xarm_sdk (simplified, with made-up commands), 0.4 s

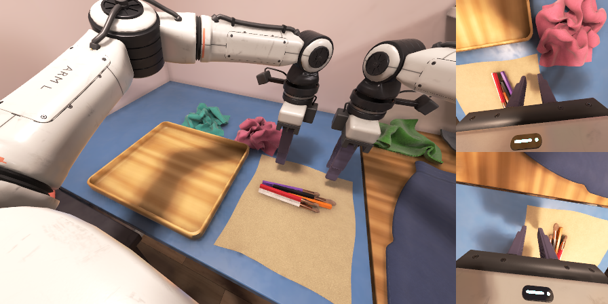R 558 -8 43, 0 0 -100, -99 -13 0, 31. L 544 119 43, 0 0 -100, 99 13 0, 31. Base. Head 32 42. Camera 141 44 397, 63 39 -67, 53 -85 0
right.set_servo_cartesian([557.7, -8.3, 43.2, -179.8, 0.2, -82.8])
right.set_gripper_position(205)
left.set_servo_cartesian([544.3, 118.8, 43.2, 179.9, 0.0, 97.2])
left.set_gripper_position(206)
base.move(0.0, 0.0, 0.0)
head.move(32.0, 42.0)

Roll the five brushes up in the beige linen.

right.set_servo_cartesian([558.4, -8.3, 27.0, -179.8, 0.1, -82.8])
left.set_servo_cartesian([544.4, 118.9, 26.0, 179.9, -0.1, 97.2])
head.move(32.1, 42.0)
